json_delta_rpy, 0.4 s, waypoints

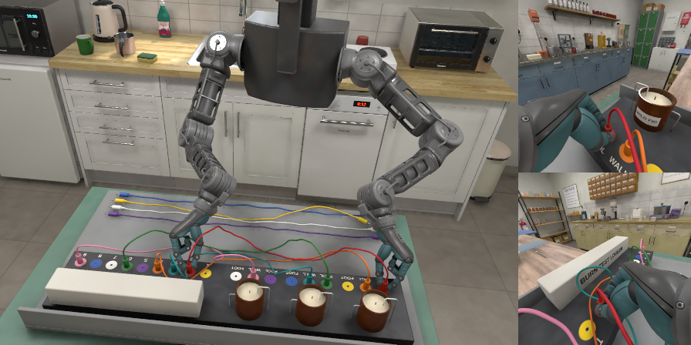R 733 -86 76, 53 32 -79, 52 -86 0, 0, tips 17 36 124, 16 58 125, 7 45 62, -10 43 56. L 634 404 70, 52 -15 -84, -33 -94 -3, 1, tips 17 -36 123, 16 -59 125, 7 -45 63, -11 -43 56. Base. Camera 1387 269 899, -78 -21 -59, -28 96 3

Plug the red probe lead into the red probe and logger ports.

{"right": {"position": {"x": 0.7, "y": 1.3, "z": 1.5}, "rotation": {"roll": 0.0, "pitch": -0.1, "yaw": 0.0}, "thumb": {"thumb_x": -1.4, "thumb_y": 7.6, "thumb_z": -2.5}, "index": {"index_x": 1.4, "index_y": -9.8, "index_z": -4.0}, "middle": {"middle_x": 0.0, "middle_y": -1.0, "middle_z": 5.0}, "ring": {"ring_x": 0.0, "ring_y": -1.5, "ring_z": 4.0}}, "left": {"position": {"x": 1.2, "y": -1.0, "z": 1.4}, "rotation": {"roll": 0.1, "pitch": -0.3, "yaw": 0.0}, "grip": 0.03, "thumb": {"thumb_x": 1.1, "thumb_y": 1.7, "thumb_z": -0.1}, "index": {"index_x": 0.0, "index_y": -1.8, "index_z": -0.1}, "middle": {"middle_x": 0.0, "middle_y": -0.1, "middle_z": 0.0}, "ring": {"ring_x": 0.0, "ring_y": 0.0, "ring_z": -0.1}}, "base": {"forward": -0.1, "left": 0.0, "turn_left": 0.0}}
